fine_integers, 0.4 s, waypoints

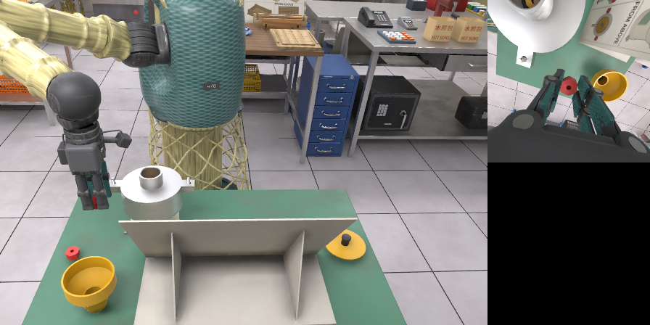R 729 -400 194, 0 -1 -100, 98 -20 0, 27. Camera 1412 -339 728, -76 30 -57, 34 94 5
72908,-39996,19405,24336,19841,-120,2662

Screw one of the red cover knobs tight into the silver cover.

69203,-38382,23223,17155,26349,-64,0
